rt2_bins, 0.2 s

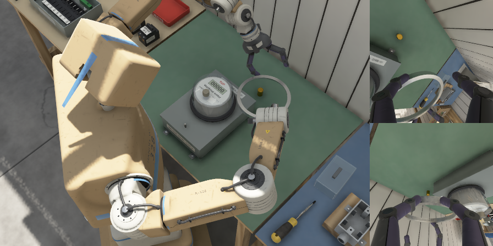R 472 13 207, 12 50 -86, -97 24 0, 36, tips 0 -28 145, 0 25 144. L 550 188 232, 41 -37 -84, 84 -22 50, 87, tips 0 51 146, 0 -53 146. Base. Camera 128 -659 1439, 6 51 -86, 97 -23 -6

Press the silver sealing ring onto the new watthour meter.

0 107 144 137 128 128 130 168 128 128 128 128 128 128 105 145 137 128 128 132 111 128 128 128 128 128 128 128 128 128
